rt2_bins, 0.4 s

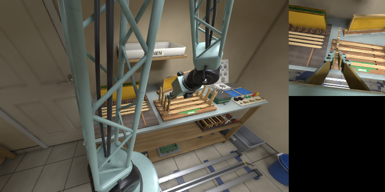R -370 -342 207, -1 -57 -82, -100 2 0, 9. Base. Head -106 37. Camera -44 126 629, -22 -77 -60, -96 27 0

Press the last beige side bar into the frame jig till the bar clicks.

0 128 128 114 128 128 128 255 128 128 128 128 128
